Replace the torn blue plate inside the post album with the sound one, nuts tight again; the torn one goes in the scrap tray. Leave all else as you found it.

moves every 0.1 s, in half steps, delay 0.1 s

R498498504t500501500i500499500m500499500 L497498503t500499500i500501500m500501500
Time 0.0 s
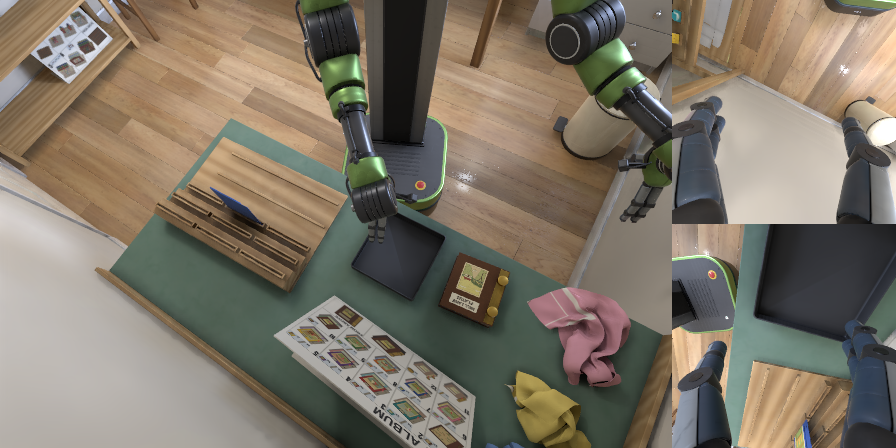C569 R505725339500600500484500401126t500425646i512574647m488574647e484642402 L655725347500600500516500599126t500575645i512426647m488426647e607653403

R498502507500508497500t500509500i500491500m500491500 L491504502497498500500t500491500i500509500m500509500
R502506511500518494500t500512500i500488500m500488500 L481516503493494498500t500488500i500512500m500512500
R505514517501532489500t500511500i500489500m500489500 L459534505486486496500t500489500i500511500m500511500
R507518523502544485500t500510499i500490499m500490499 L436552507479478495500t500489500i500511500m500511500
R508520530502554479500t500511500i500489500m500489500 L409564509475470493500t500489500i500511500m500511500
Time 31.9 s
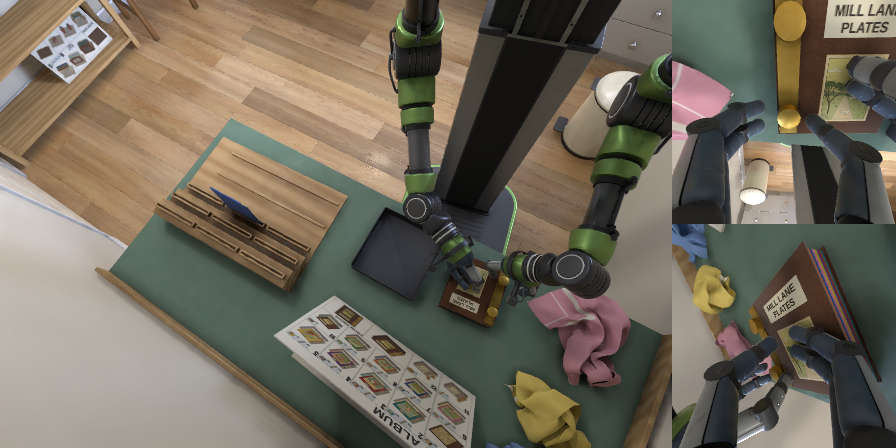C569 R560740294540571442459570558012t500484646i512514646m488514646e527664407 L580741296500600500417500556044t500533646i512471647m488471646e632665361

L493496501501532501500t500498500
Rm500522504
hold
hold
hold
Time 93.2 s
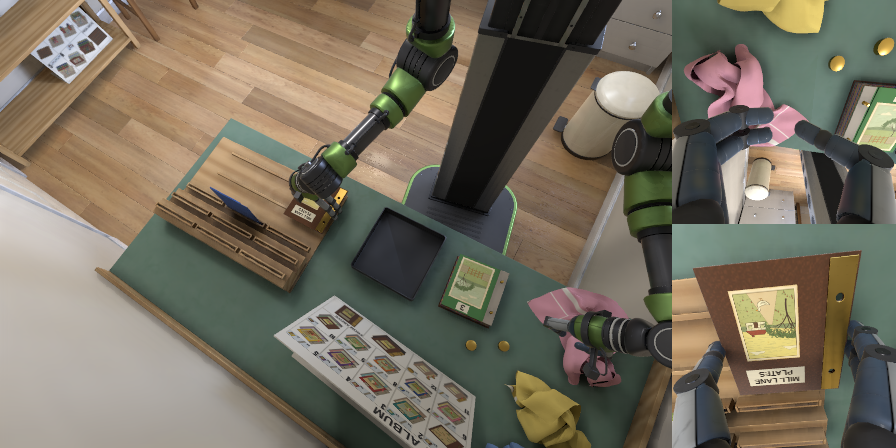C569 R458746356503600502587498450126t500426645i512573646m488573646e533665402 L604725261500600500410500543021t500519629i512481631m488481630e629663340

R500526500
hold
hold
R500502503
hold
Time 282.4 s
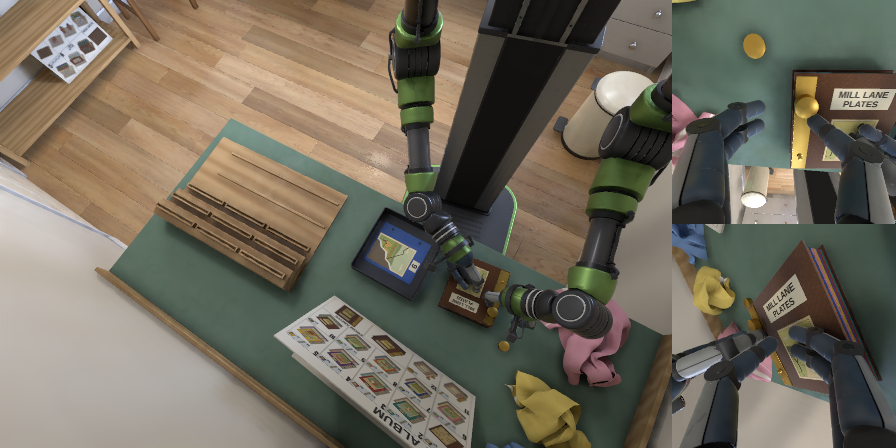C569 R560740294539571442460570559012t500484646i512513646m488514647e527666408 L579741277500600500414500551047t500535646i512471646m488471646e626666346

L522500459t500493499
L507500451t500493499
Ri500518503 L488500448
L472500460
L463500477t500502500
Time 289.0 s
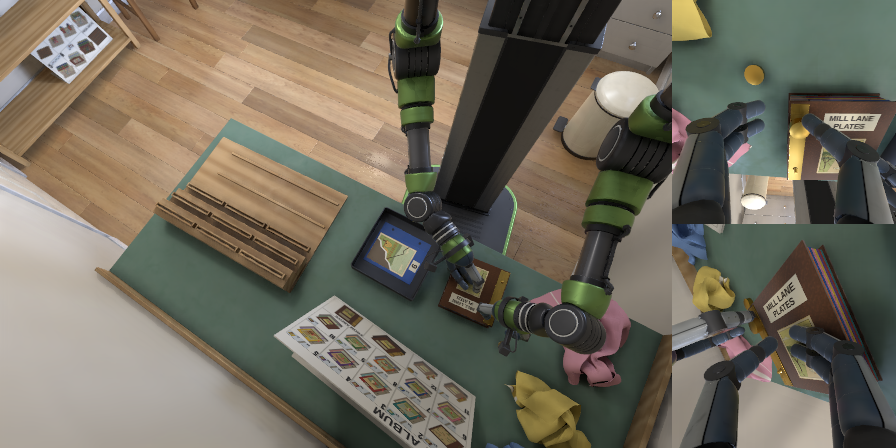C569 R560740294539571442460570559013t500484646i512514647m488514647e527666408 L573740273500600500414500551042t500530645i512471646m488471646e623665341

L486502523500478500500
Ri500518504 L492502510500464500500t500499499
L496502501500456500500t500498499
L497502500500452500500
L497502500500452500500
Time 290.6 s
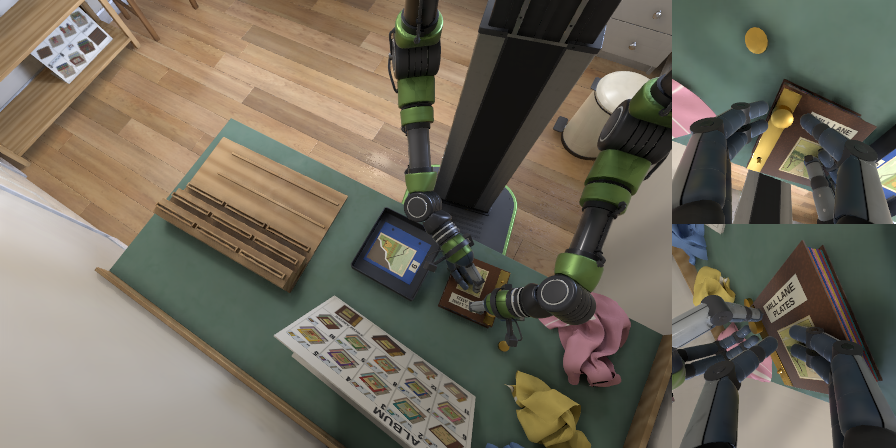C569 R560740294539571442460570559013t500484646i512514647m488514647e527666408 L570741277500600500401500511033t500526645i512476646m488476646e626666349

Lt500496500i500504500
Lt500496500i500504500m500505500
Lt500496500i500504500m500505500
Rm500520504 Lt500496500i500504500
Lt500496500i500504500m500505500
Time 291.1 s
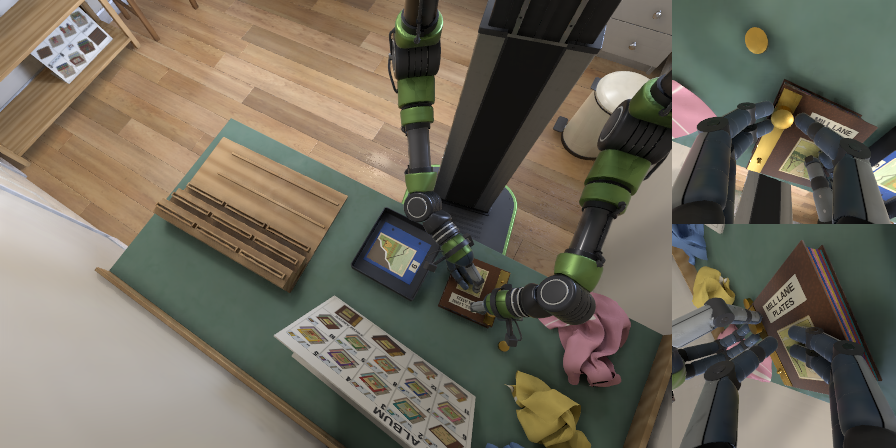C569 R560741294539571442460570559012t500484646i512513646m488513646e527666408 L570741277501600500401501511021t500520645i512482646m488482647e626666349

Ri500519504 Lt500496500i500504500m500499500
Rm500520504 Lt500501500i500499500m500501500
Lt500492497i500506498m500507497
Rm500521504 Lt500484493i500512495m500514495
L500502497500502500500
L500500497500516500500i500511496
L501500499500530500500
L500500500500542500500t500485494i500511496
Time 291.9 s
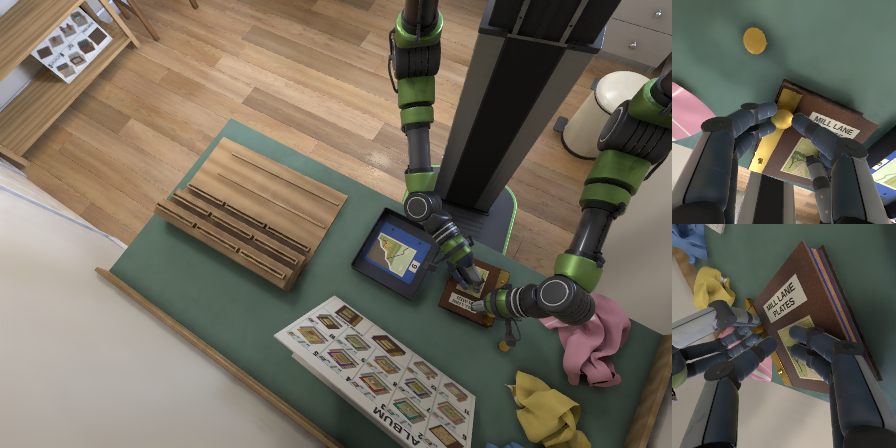C569 R560740294539571442460570559012t500484646i512514647m488514647e527666408 L570741277501600500402501518015t500517644i512484646m488485646e626666348

L499500499500546500500t500483493i500513495m500514495
L499500499501548501500t500482492i500514495m500515494
L501500499501548501500t500481491i500515494m500516493
L501500499501550501500t500480490i500516493m500517493
L501500499500550500500t500480491i500516494
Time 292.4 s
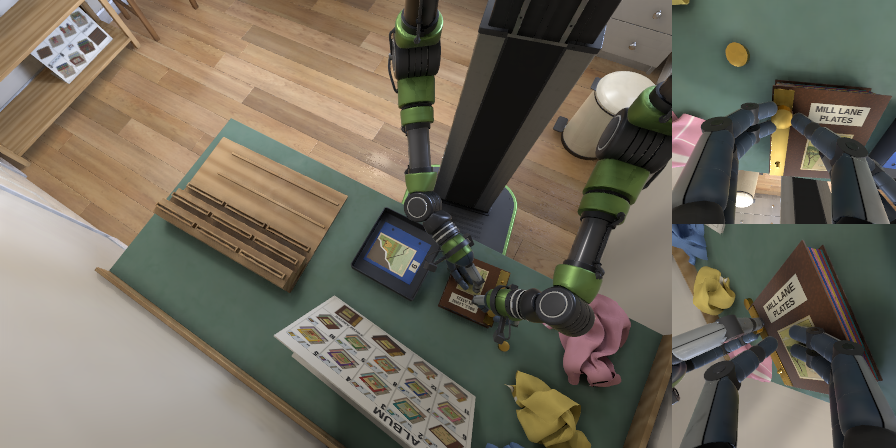C569 R560740294539571442460570559012t500484646i512514647m488514647e527666408 L570742278500600500415500553014t500516644i512484646m488485646e623665343

L501500499500550500500
Ri500519504m500521504 L500500497500548500500m500516494
L500500497501548499500
L499500499501546499500
Ri500518503m500520504 L500498497500534500500
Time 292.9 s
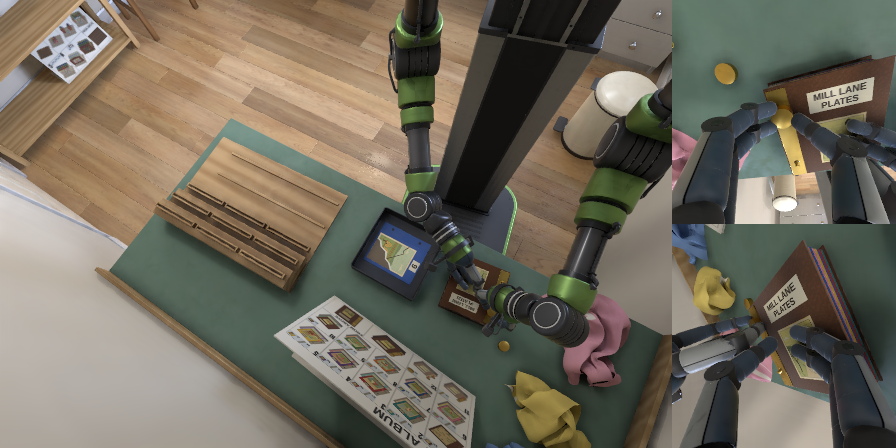C569 R560740294539571442460570559012t500485645i512515647m488514647e527666408 L571742278500600500437500578014t500516644i512483646m488487646e620664338

L497500497500520500500i500518493m500514494
L497500497
Rt500498500
Ri500518503m500520503
hold
L499502499500500500500
Rt500497501
Ri500517503m500519503
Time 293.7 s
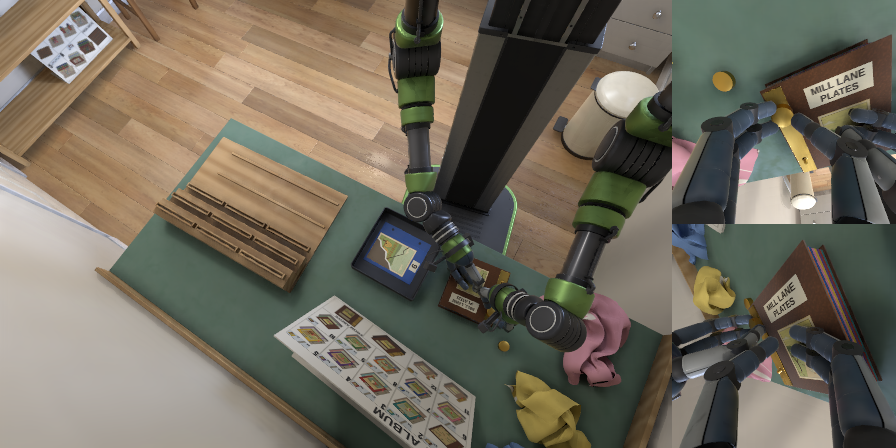C569 R560740294539571442460570559012t500485645i512514647m488514647e527666408 L571741278500600500441500581014t500516644i512483646m488487645e620663337

hold
Ri500517502 Lt500488495i500512496m500508497
Lt500498499i500502499m500501499
Rt500497501 Lt500501500i500499500m500499500
Ri500518503 Lt500502500i500497500m500498500
Rm500520503 Lt500503500i500497500m500497500
Ri500519503 Lt500506500i500494500m500491500
Lt500513500i500489500m500485500
Lt500515500i500491500
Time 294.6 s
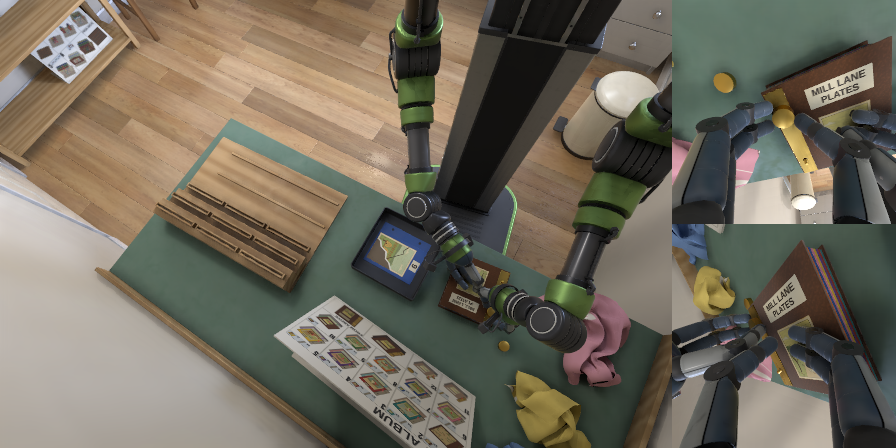C569 R559740294540571442460570559011t500485645i512513646m488513647e527666409 L571741277500600500442500581028t500522645i512476646m488478646e619663336

Ri500520504 Lt500515500m500493500
Rm500521503 Lt500513500i500498500
Rt500495501 L498500507499494499500
Rt500494502i500520504 L497500506499482499500t500509500
L496500504499466499500
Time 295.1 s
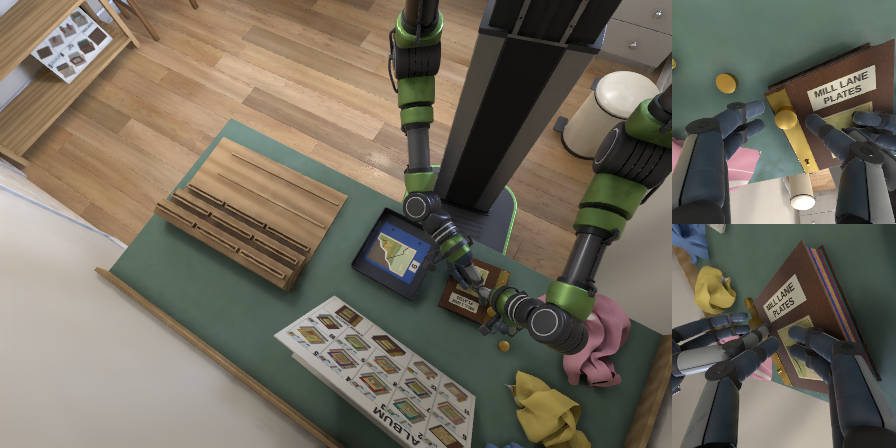C569 R559740294540570441460571558009t500487645i512513646m488513646e527666409 L571741277500600500439499579046t500534645i512471646m488471646e620663337

Rt500493502i500521504m500522504 L496502504499452499500t500505501m500500501
L497502506499442499500t500503501
Rt500495501m500522504 L498502504499436499500t500500501
Rt500501500 L500502500499434499500t500495500
Rt500503499i500521503m500522503 L500500497497434500500t500492500
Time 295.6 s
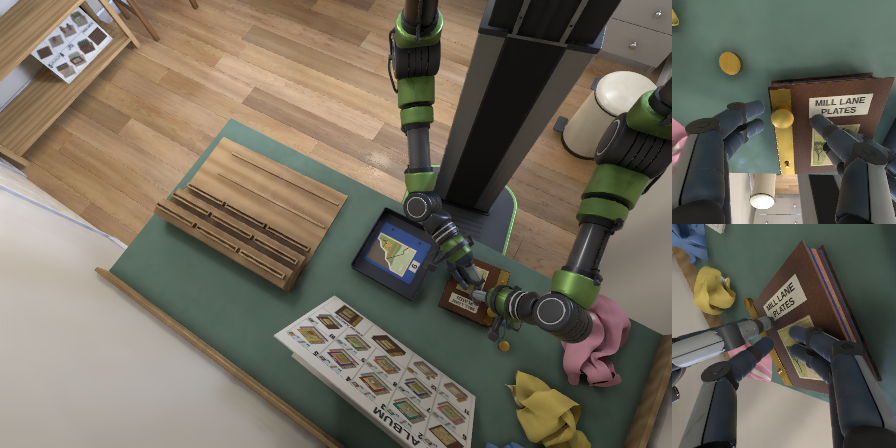C569 R560740294539571442460570559016t500481647i512514647m488514647e527666408 L570741277501600500411500546048t500536646i512471646m488471647e623665343

Rt500504499 L499502499499434501500
L499500499499434501500t500495500
Ri500520503 L497500497499436501500
L499500499500444500500
L499502499500454500500
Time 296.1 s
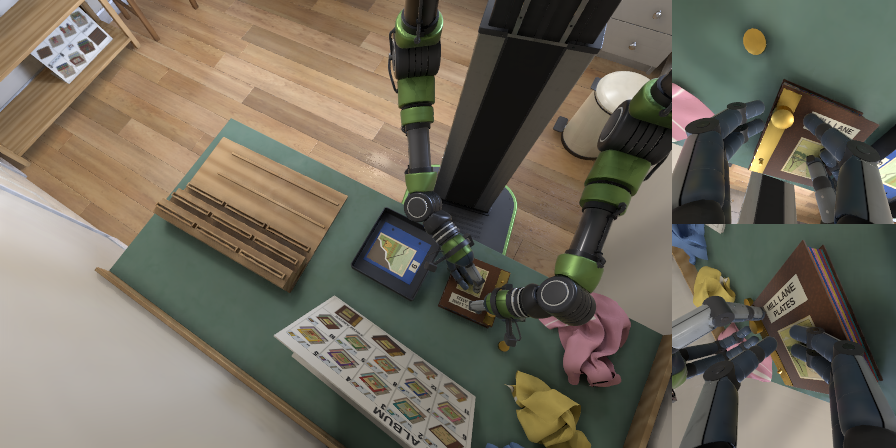C569 R560740294539571442460570559014t500484646i512515647m488515647e527666408 L570741277500600500400500506042t500530646i512471646m488471647e627666350

hold
Ri500519503
hold
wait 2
L500500497t500494500i500505501m500506500
Li500505501
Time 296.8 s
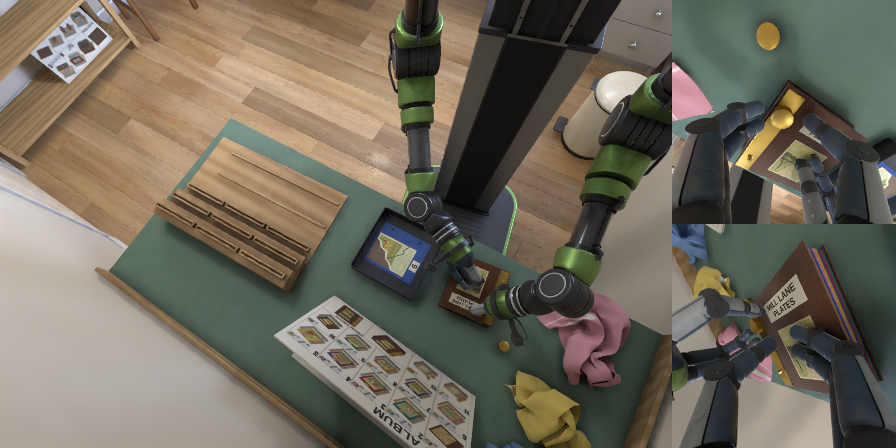C569 R560740294539571442460570559014t500484646i512515647m488514647e527666408 L570741277500600500400500494042t500530646i512471646m488471647e627666352

Rm500520503 L500500497500498500500t500494500i500505500m500506500
Ri500518503 Lt500494500i500506500m500506500
Lt500494500i500506500m500506500
Lt500494500i500506500m500506500
Lt500494500i500506500m500506500
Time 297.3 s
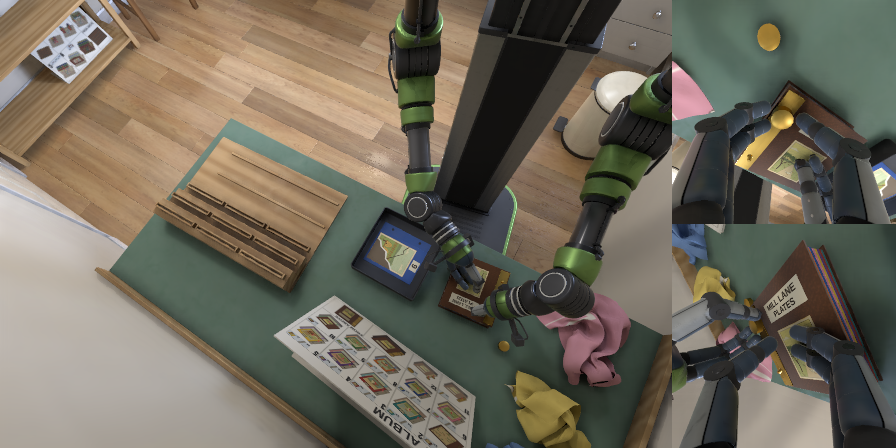C569 R560740294539571442460570559014t500484646i512515647m488514647e527666408 L570741277500600500400500493023t500520646i512479647m488480647e627666352

Lt500494500i500506500m500506500
Lt500499499i500506499m500501499
Lt500494497i500504498m500505498
Lt500485494i500510496m500511496
Lt500477490i500515494m500517494
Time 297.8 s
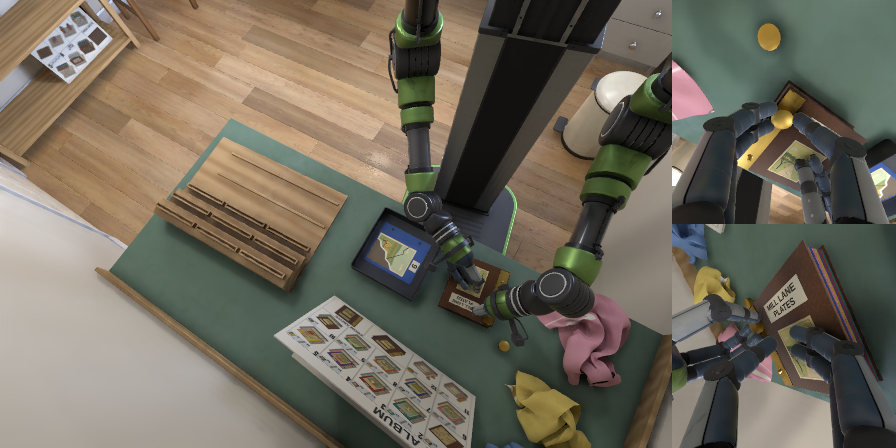C569 R560740294539571442460570559014t500484646i512515647m488514647e527666408 L570741277500600500400500493015t500516645i512485646m488483647e627666352

Ri500517503 Lt500482492i500512495m500514495
L501500499500504500500i500512495
L501500499500516500500t500482492i500513495m500515494
Rm500519504 L501500499500530500500
L500500500500542500500t500480491i500515494m500517494
L500500500501548501500t500478489i500516493m500518493
Rm500519503 L500500500501550501500t500477489i500517493m500519493
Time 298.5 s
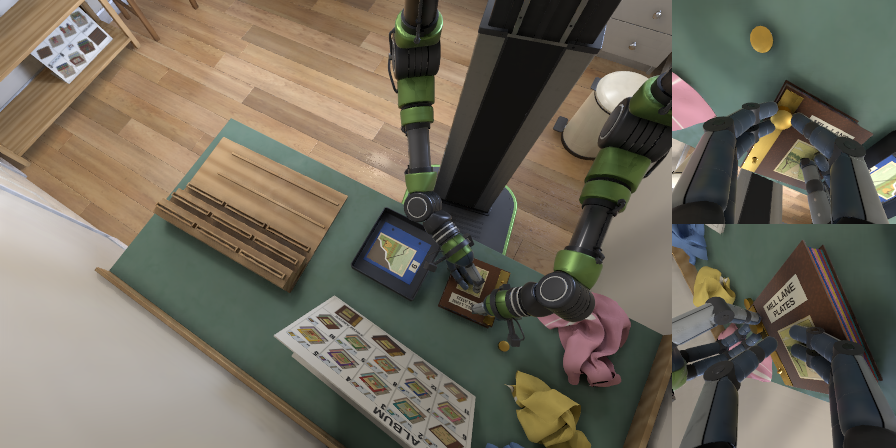C569 R560740294539571442460570559013t500484646i512514647m488514647e527666408 L570741277500600500401500513014t500516645i512485646m488484647e626666349

L501500499500550500500
L501500499500550500500i500518492
L500500497500550500500m500517493
L502500496500550500500
L500500494500550500500
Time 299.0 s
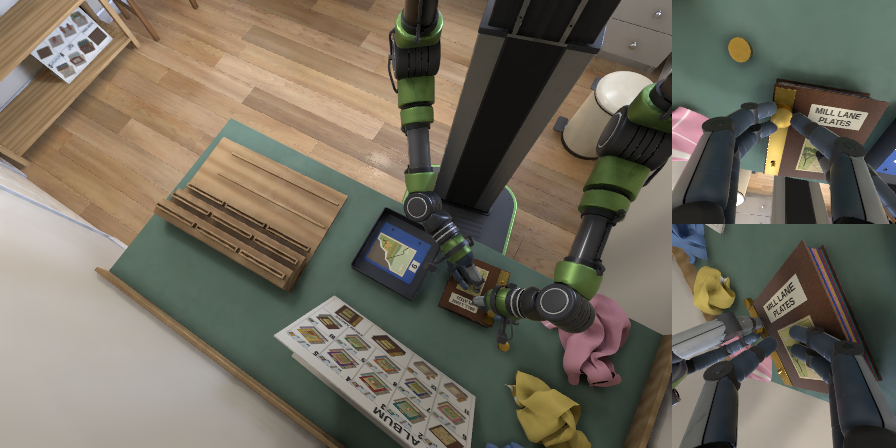C569 R560740294539571442460570559013t500484646i512514647m488514647e527666408 L570742278500600500410500543013t500516645i512483647m488487646e624665344

L499500493500550500500i500521491m500513494
L499498493500546500500
L498498491500534500500i500522491m500510495
L498498491500520500500
hold
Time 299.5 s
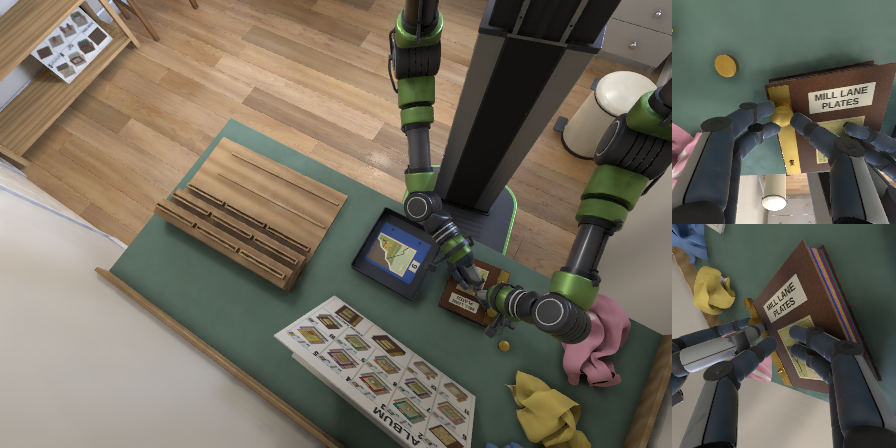C569 R560740294539571442460570559013t500484646i512514647m488514647e527666408 L571742278500600500427500568012t500515645i512482647m488490645e621664340

Li500523490m500508497
Ri500517503
hold
L500502497500500500500
hold
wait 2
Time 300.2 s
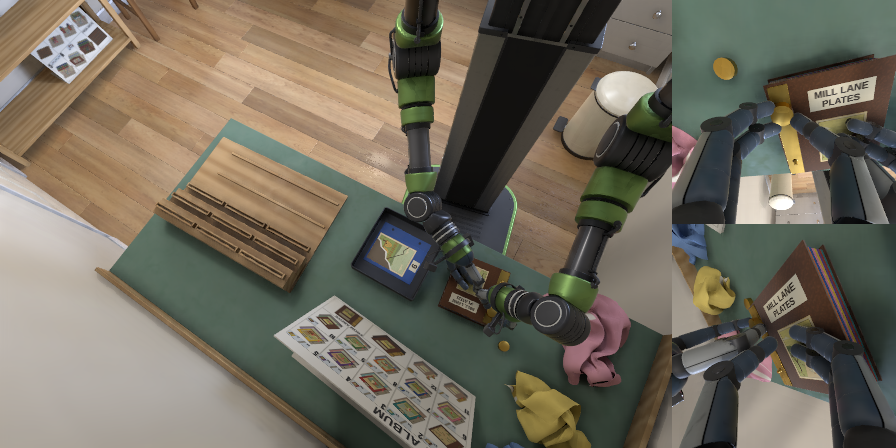C569 R560740294539571442460570559013t500484646i512514647m488513646e527666408 L571742278500600500428500570012t500515645i512482647m488491645e621664340

L500502497i500524490m500506498
Rm500518502
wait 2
Rm500519503 Lt500484493i500517493m500504498
Ri500517503 Lt500495498i500505498m500501499
Lt500501500i500499500m500499500
Rm500520504 Lt500502500i500498500m500498500
Lt500503500i500497500m500496500
L499502499t500504500i500496500m500494500
Lt500513500i500487500m500482501
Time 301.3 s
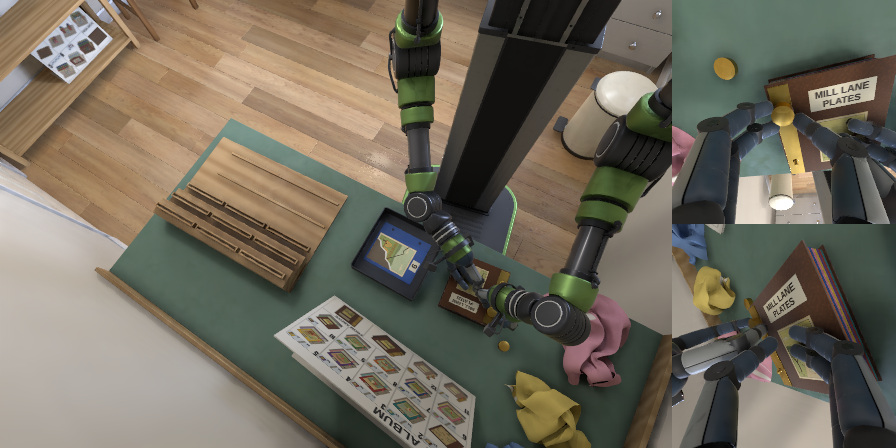C569 R560740294539571442460570559012t500485645i512514647m488514646e527666408 L571742278500600500428500570021t500520645i512478647m488485645e621664340

Lt500515500i500491500m500480501
Lt500515500i500495500m500487501
Rm500521504 Lt500511500m500496501
Rt500497501 Lt500508500
Rt500496501i500518503
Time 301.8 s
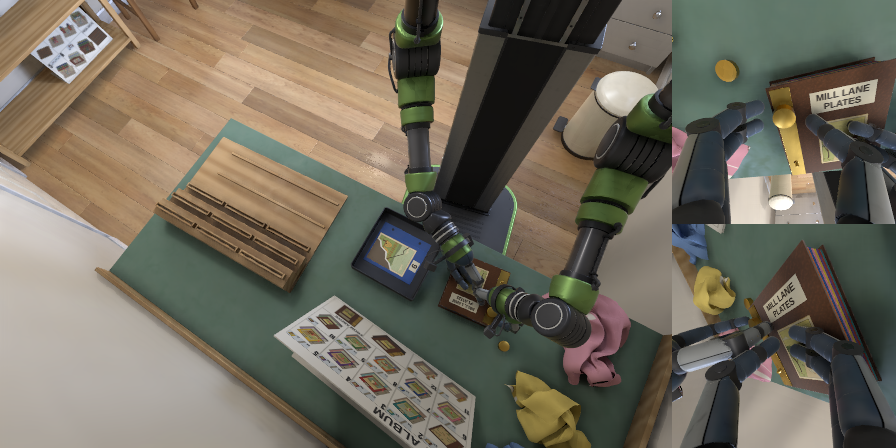C569 R560740294539571442460570558010t500487645i512514647m488514647e527666409 L571742278500600501428500569047t500534645i512471647m488470647e621664339

L498496504t500503500
Rt500495501 L497482500t500502500
L496468496497500500500t500501500
Rt500496501 L499460484497490500500t500499500
L505464466499476501500
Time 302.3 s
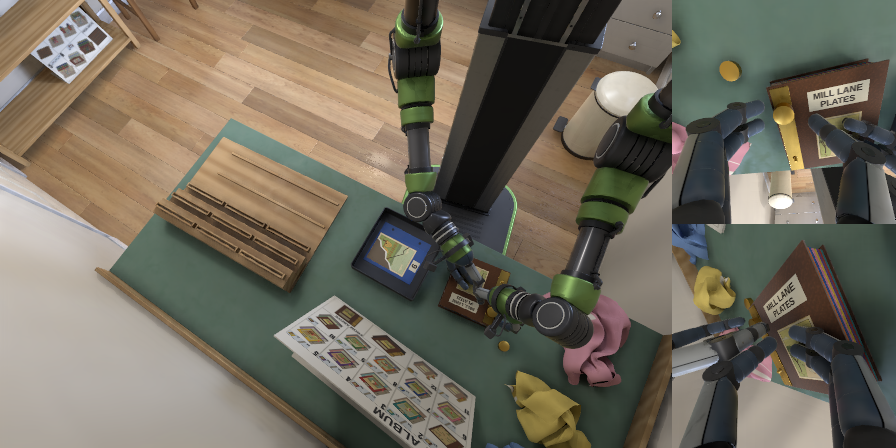C569 R560740294539571442460570559015t500482646i512514647m488514647e527666408 L571737276500600500426500567047t500535645i512471647m488471647e621664340

Rt500501500 L510476445500458500500t500496500
Rt500502500 L513492431500442500500t500495500
L517510426500432500500
L518526430500428500500
Rt500501500i500519503m500521503 L523540439500432500500
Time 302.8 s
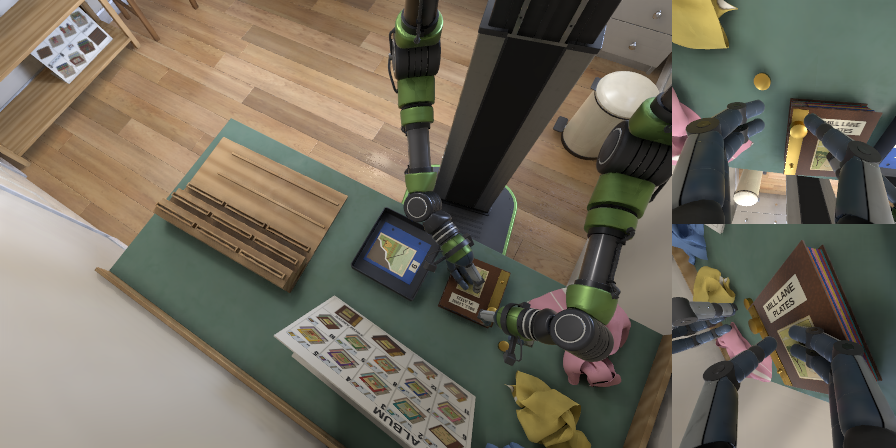C569 R560740294539571442460570559013t500484646i512514647m488514647e527666408 L573736264500600500406500535043t500531645i512471647m488471647e622663336

L525550453500440500500
L522550467497458500500
L512544481497474500500
L506528492
hold
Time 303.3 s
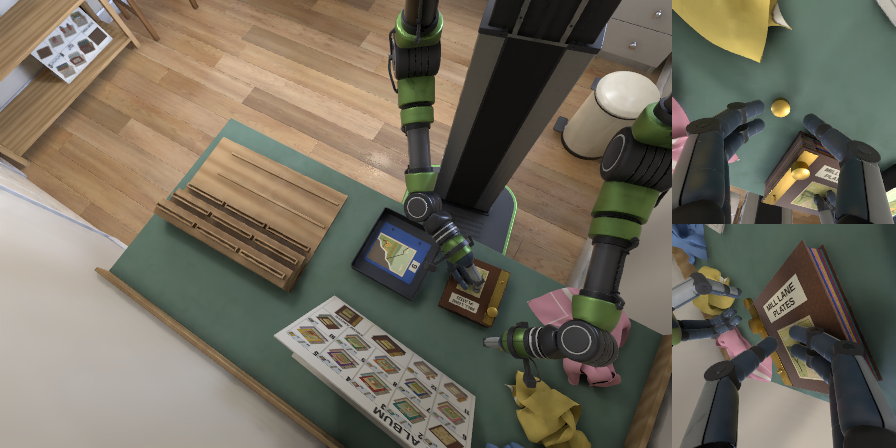C569 R560740294539571442460570559013t500484646i512514647m488514647e527666408 L577745258500600500400500506042t500530645i512471647m488471647e622663333

hold
hold
hold
L501508499
L501516499
L501520499
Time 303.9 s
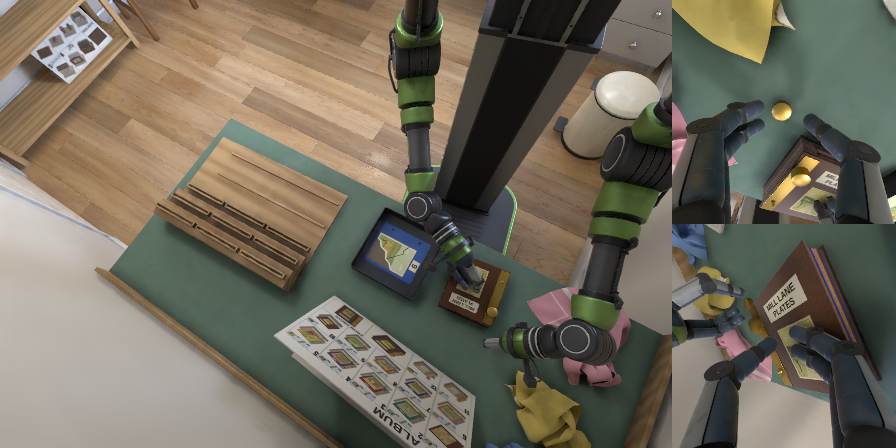C569 R560740294539571442460570559013t500484646i512514647m488514647e527666408 L577746258500600500400500506042t500530645i512471647m488471647e622663333

L500520500
L501518501
Ri500519504 L500516500
L500512500
hold
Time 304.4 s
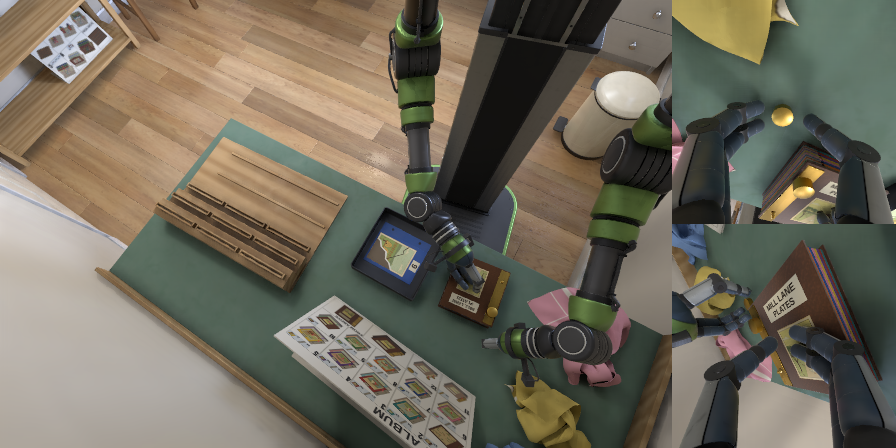C569 R560740294539571442460570559013t500484646i512514647m488514647e527666408 L577750258500600500400500506042t500530645i512471647m488471647e621662332

hold
hold
Ri500518503 Lt500496500i500504500m500504500
Lt500495500i500505500m500505500
Lt500495500i500505500m500505500
Lt500495500i500505500m500505500
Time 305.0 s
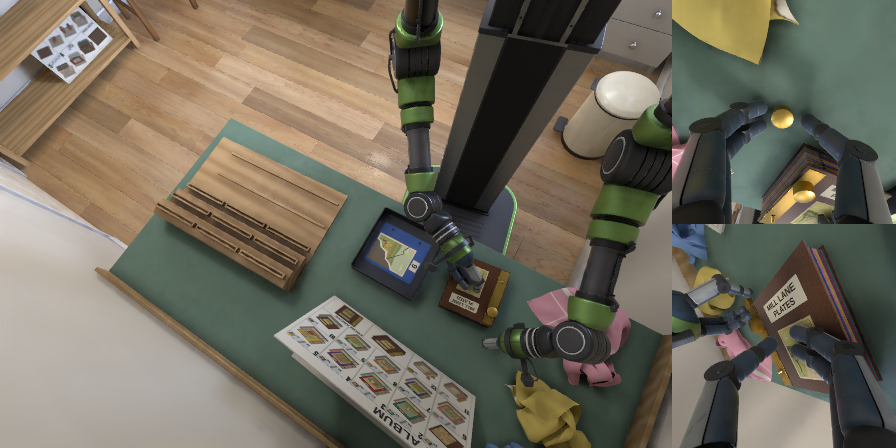C569 R560740294539571442460570559013t500484646i512515647m488514647e527666408 L577751258500600500400500506034t500526645i512475647m488475647e621662332

Lt500495500i500505500m500505500
Lt500495500i500505500m500505500
Lt500495500i500505500m500505500
Ri500517503 Lt500495500i500505500m500505500
Lt500495500i500505500m500505500
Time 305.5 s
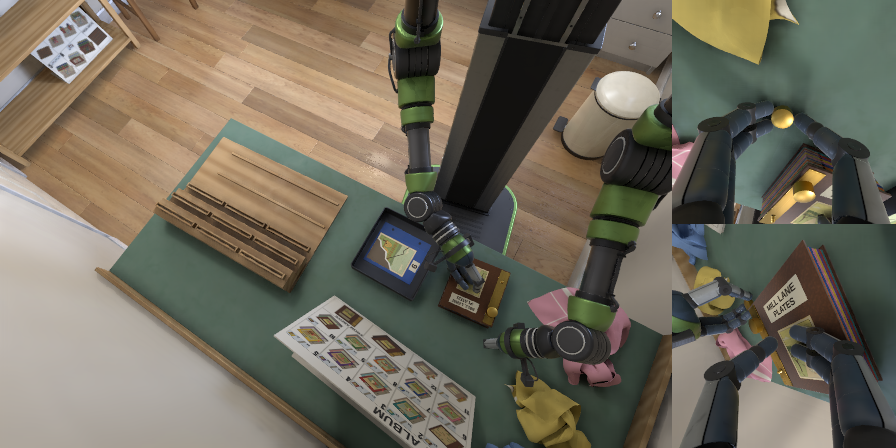C569 R560740294539571442460570559013t500484646i512515647m488514647e527666408 L577751258500600500400500506020t500519645i512482647m488482647e621662332

Lt500499500i500505500m500501500
Lt500498499i500501499m500502499
Lt500495498i500504498m500505498
Lt500491496i500506497m500507497
Lt500493497i500505498m500506498
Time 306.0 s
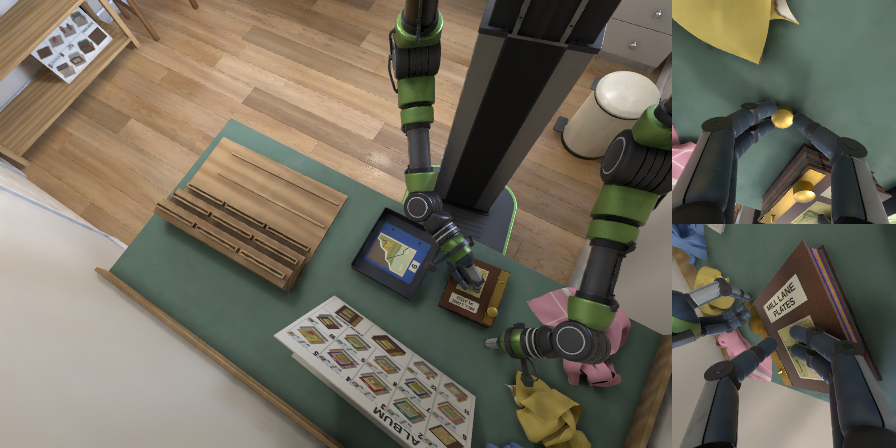C569 R560740294539571442460570559013t500484646i512515647m488514647e527666408 L577751258500600500400500506017t500518645i512484646m488483646e621662332

hold
hold
Rm500520504
hold
Ri500516503
Ri500516502
hold
hold
Rm500520503
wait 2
Rm500520503
hold
Ri500518504 L501494499
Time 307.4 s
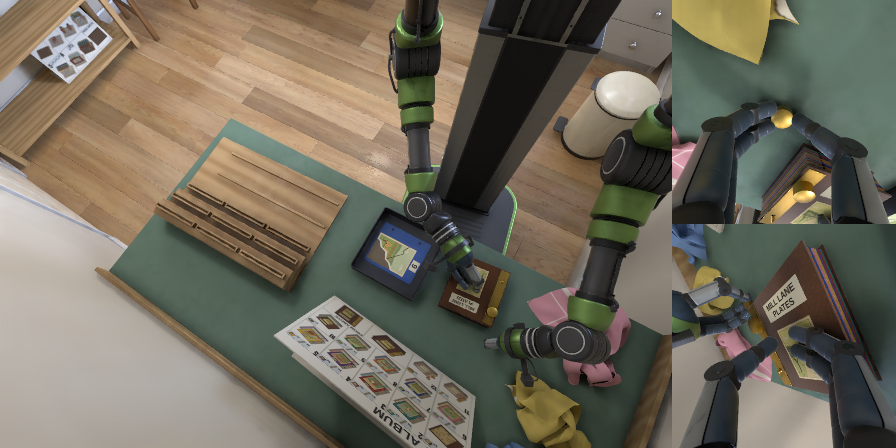C569 R560740294539571442460570559012t500484646i512513646m488514647e527666408 L577751258500600500400500506016t500517645i512484646m488483646e621662332

L501486499
L500480500
L499480499
Ri500518503 L499486499
hold
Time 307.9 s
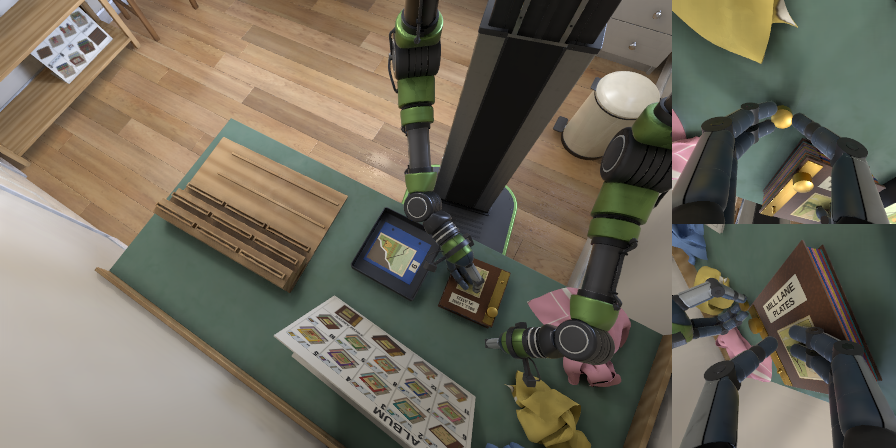C569 R560740294539571442460570559012t500484646i512514647m488514647e527666408 L577747258500600499400500506016t500517645i512484646m488483646e622663333

hold
hold
L501486501
L503470506
L510450529500502500500
L517442555
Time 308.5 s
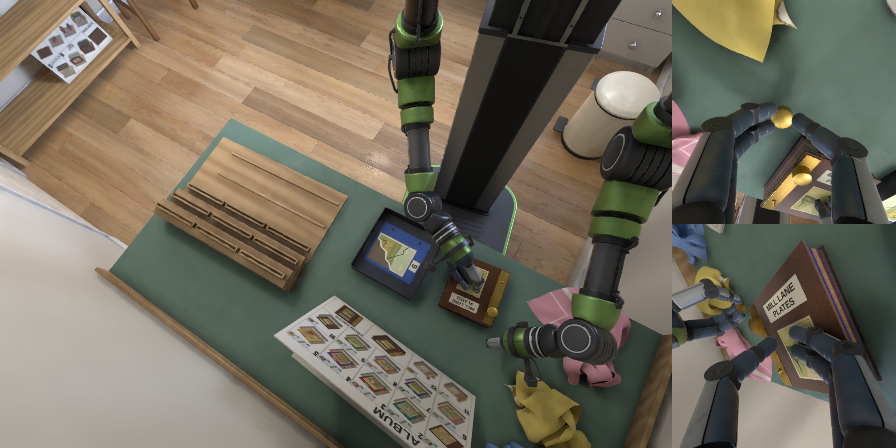C569 R560740294539571442460570559012t500484646i512514647m488514647e527666408 L577744258500600499400500506016t500517645i512484646m488483646e623664336

Ri500519504 L520448587
Rm500521503 L516458610501498499500t500493498i500505498m500506498
L509472626501496499500t500492498i500506498m500507498
L505484633t500491497i500507498m500508497
Ri500518503 L498496629501496501500
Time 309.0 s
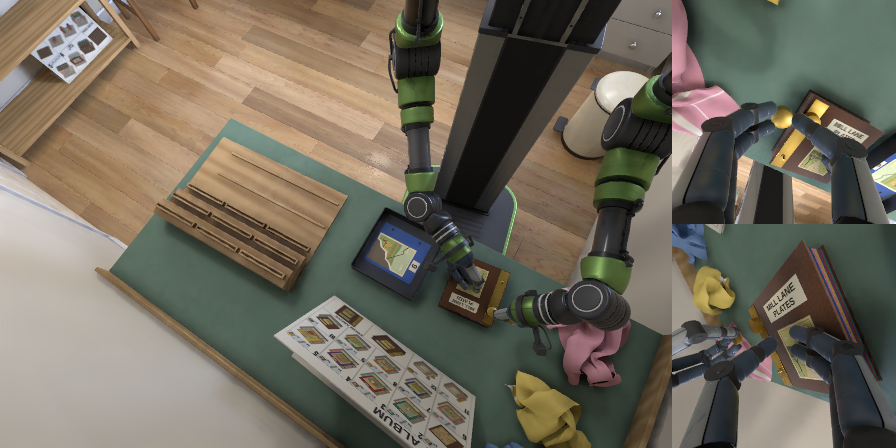C569 R560740294539571442460570559013t500484646i512514647m488514647e527666408 L581735278500600499400500506016t500517645i512484646m488483646e631666359

L493504617501496501500
Rm500520503 L490510593501496501500
L491510568t500494498m500505499
L494508538t500497499i500503499m500503500
L498506518t500504504i500498503m500497503
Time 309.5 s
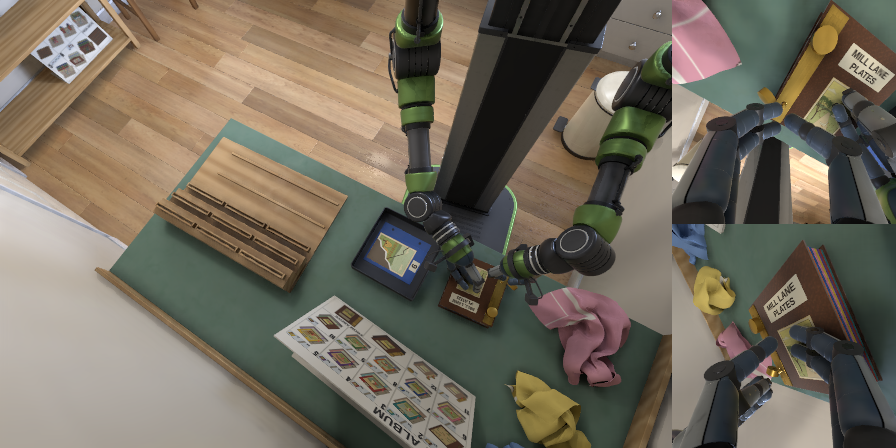C569 R560740294539571442460570559013t500484646i512514647m488514647e527666408 L580735299500600499400500503001t500508642i512490644m488491644e639665373

Lt500503504i500500503m500500503
Ri500517503 Lt500502503i500501502m500501502
Lt500497501i500505500m500504500
Lt500495500i500506500m500506500
Lt500495500
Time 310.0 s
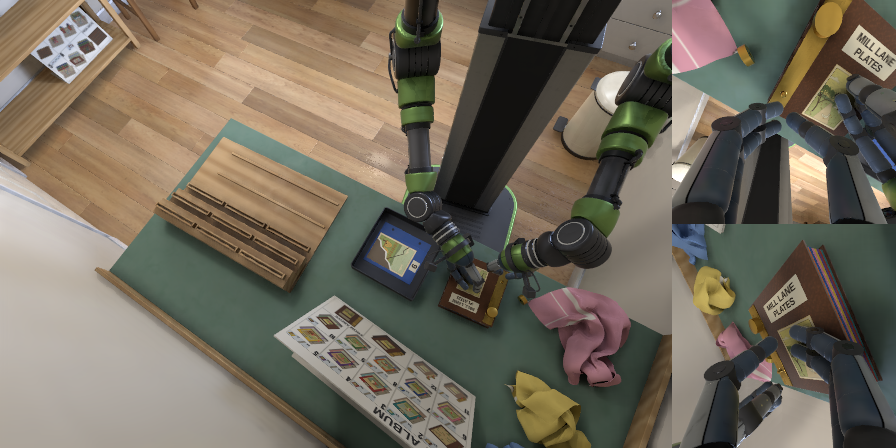C569 R560740294539571442460570559013t500484646i512514647m488514647e527666408 L579736301500600500400500503001t500510646i512492647m488492647e640665373

Lt500496499i500503499m500503499
Lt500493496i500506497m500506497
Lt500491496i500507497m500507497
Lt500493497i500506498m500505498
L505502493t500497499i500502499m500502499
L515502481500504500500t500509501i500491501m500491501
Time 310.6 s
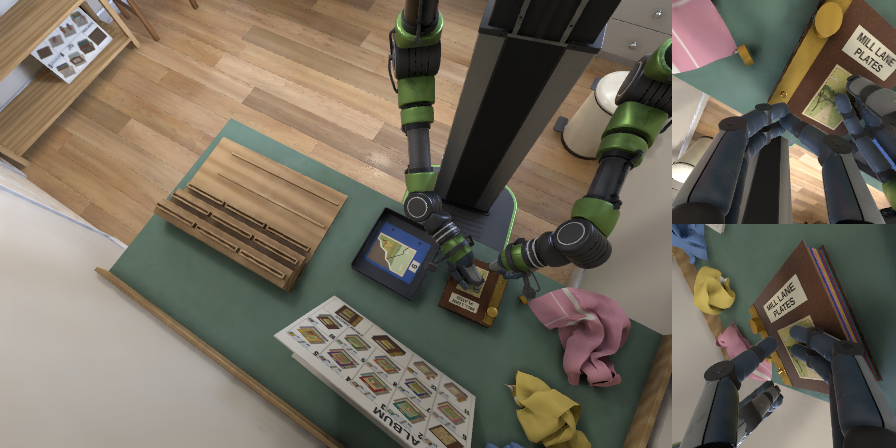C569 R560740294539571442460570559013t500484646i512514647m488514647e527666408 L580736301500600500400500503000t500504644i512497646m488496646e639665373

Ri500516502 L527504467500506500500t500522502i500480501m500483501
L536506457500508500500t500527501i500476501m500478501
L542508451501508499500i500480500m500480500
Ri500517503m500520503 L545506446501510499500i500487500m500485500
L545506448501510499500
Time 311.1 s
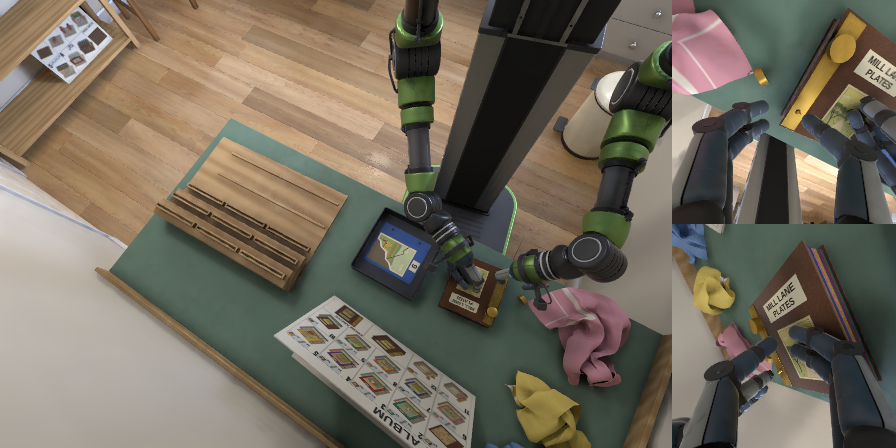C569 R560740294539571442460570559012t500484646i512514646m488514647e527666408 L587737292500600500400500508042t500531646i512471647m488472647e635666370

L541506453500508500500m500496500
L532506463500506500500
Ri500518503 L518502475
L509502489
hold
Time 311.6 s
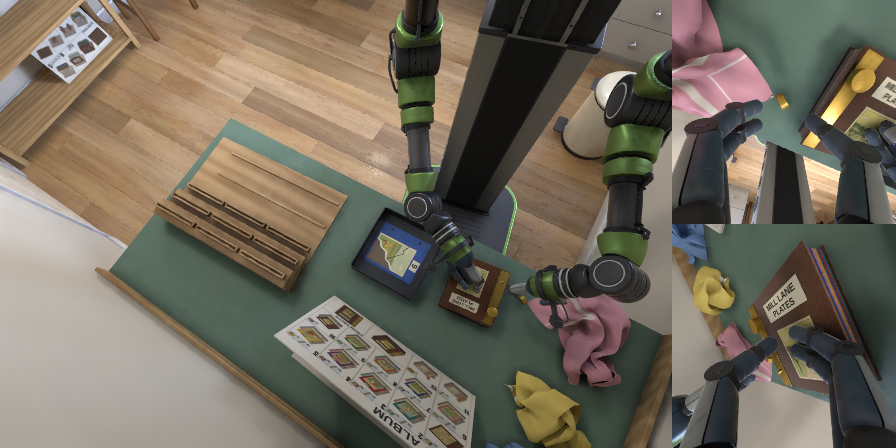C569 R560740294539571442460570559012t500484646i512514646m488514647e527666408 L593737286499600500401499513047t500532646i512469647m488468647e633666365

Ri500518504
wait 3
L492502488
Ri500518503 L487504480
L479508468
Rm500521503 L476510462
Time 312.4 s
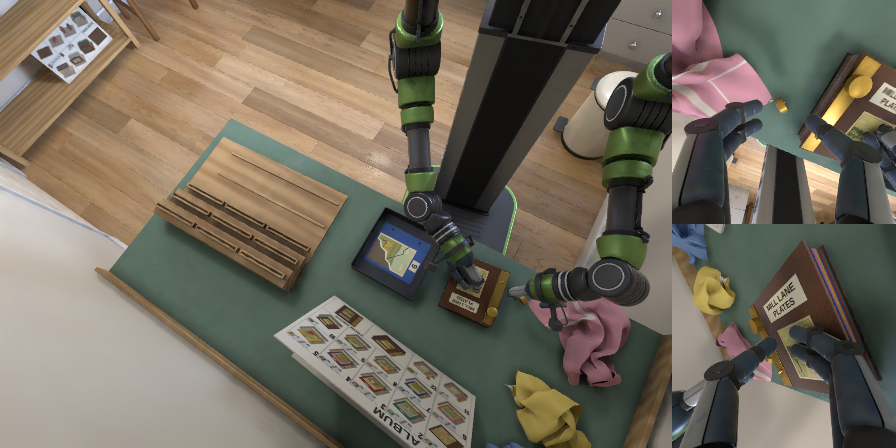C569 R560740294539571442460570559013t500484646i512514647m488514647e527666408 L591738283500600500401500513047t500532646i512469647m488468647e632666362

L475508460
L479506465
L486504478
L492504488
hold
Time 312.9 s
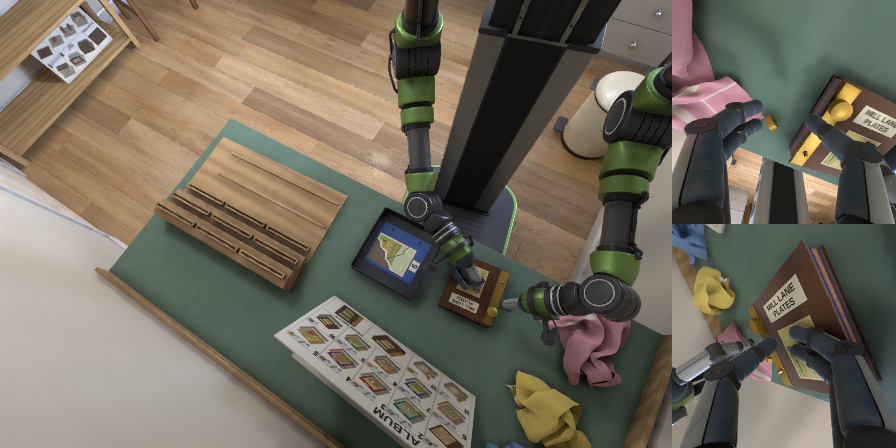C569 R560740294539571442460570559013t500484646i512514647m488514647e527666408 L587739277500600500401500513047t500532646i512469647m488468647e630666355

hold
Rm500521504
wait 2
L503502503500490500500t500495500i500506500m500505500
L504502507500478500500
Rm500520503 L506502513500466500500t500495500i500506500m500505500
L506502516500460500500i500502499m500502499
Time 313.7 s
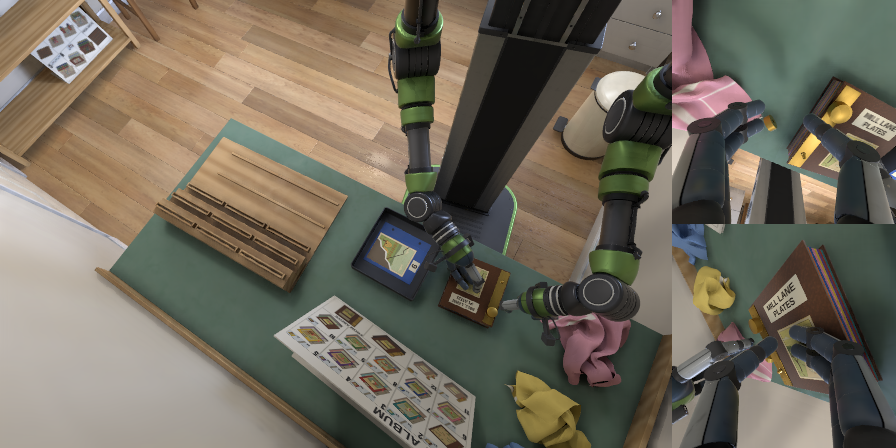C569 R560740294539571442460570559013t500484646i512514647m488514647e527666408 L588739278500600500400500503037t500528646i512474647m488473647e631666358

L508504517500456500500t500494499i500505499m500504499
L509504516500454500500t500498500i500502500m500501500
L509504516500454500500t500495499i500504499m500504500
L509504516500454500500t500501500i500499500m500500501
L508506515499456499500
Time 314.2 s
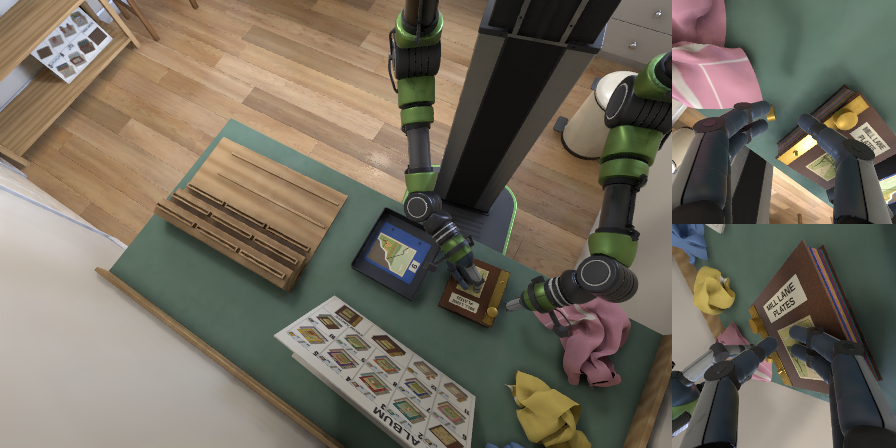C569 R560740294539571442460570559013t500484646i512514647m488514647e527666408 L589740282500600500403500474029t500523645i512478646m488476646e634666366

L506510516500458500500
L505516512500468500500
L504522507500480500500
L501520501
Rm500519503
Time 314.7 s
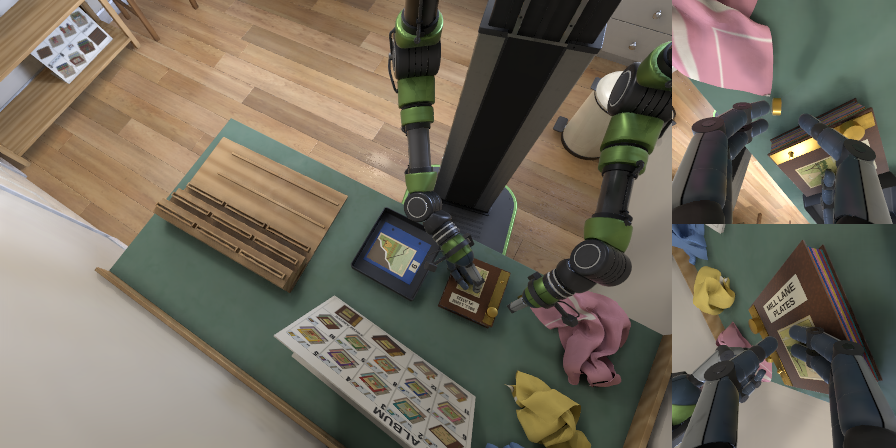C569 R560740294539571442460570559013t500484646i512514647m488514647e527666408 L591743284500600500412500452032t500525645i512476646m488475647e635666371

Ri500517503
hold
hold
L503508500
L504514502
L504518502
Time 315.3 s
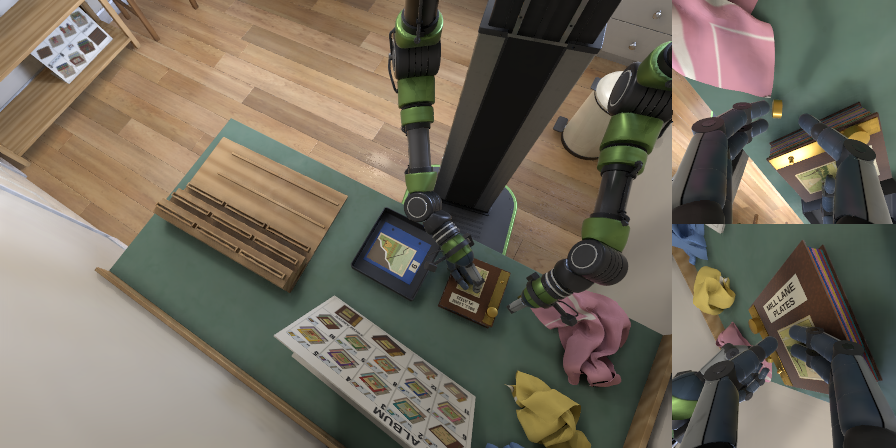C569 R560740294539571442460570559013t500484646i512514647m488514647e527666408 L591744285500600500413500451032t500525645i512476646m488475647e635666371

L503520500
L500518497
L497516497
L495512494
L492506494
